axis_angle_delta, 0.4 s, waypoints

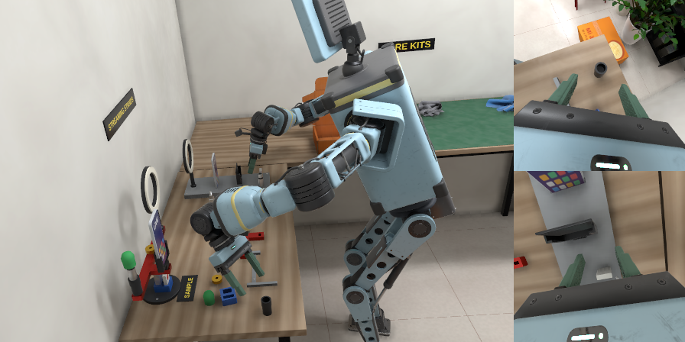R 508 -108 870, 31 6 -95, 20 -98 0, 56. L 350 586 889, -55 24 -80, 41 91 0, 76. Base. Camera 75 1446 1703, 22 -85 -47, -97 -21 -9

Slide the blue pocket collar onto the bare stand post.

right position: 0.0 0.0 0.0
left position: 0.8 -0.7 -0.5; rotation: 0.02 0.02 -1.00 28.5
base: 0.0 0.0 0.0
